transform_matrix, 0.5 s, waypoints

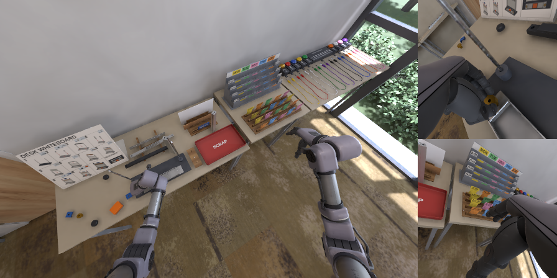R 500 -400 352, 0 0 -100, 100 0 0, 96, tips 15 -12 123, 26 105 124, 5 106 125, -16 106 122, -40 102 103. L 351 407 49, -1 0 -100, 23 -97 0, 17, tips 15 -31 124, 22 -62 125, 5 -63 125, -12 -41 58, -27 -38 53. Base. Head 0 63. Camera 223 0 950, 45 0 -89, 0 -100 0
right matrix: 0.000 1.000 -0.001 0.500 1.000 0.000 0.000 -0.400 0.000 -0.001 -1.000 0.352; gripper: 0.096; thumb: 0.015 -0.012 0.123; index: 0.026 0.105 0.124; middle: 0.005 0.106 0.125; ring: -0.016 0.106 0.122; little: -0.040 0.102 0.103
left matrix: 0.972 0.234 -0.007 0.351 0.234 -0.972 -0.004 0.407 -0.008 0.002 -1.000 0.049; gripper: 0.017; thumb: 0.015 -0.031 0.124; index: 0.022 -0.062 0.125; middle: 0.005 -0.063 0.125; ring: -0.012 -0.041 0.058; little: -0.027 -0.038 0.053
base: 0.000 0.000 0.000
head: 0.000 1.100

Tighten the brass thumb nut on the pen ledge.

right matrix: 0.000 1.000 0.000 0.500 1.000 0.000 0.000 -0.400 0.000 0.000 -1.000 0.352
left matrix: 0.665 -0.746 -0.002 0.350 -0.746 -0.665 -0.001 0.407 -0.001 0.002 -1.000 0.048; gripper: 0.004; thumb: 0.014 -0.035 0.123; index: 0.022 -0.063 0.125; middle: 0.005 -0.061 0.124; ring: -0.012 -0.042 0.057; little: -0.027 -0.039 0.051
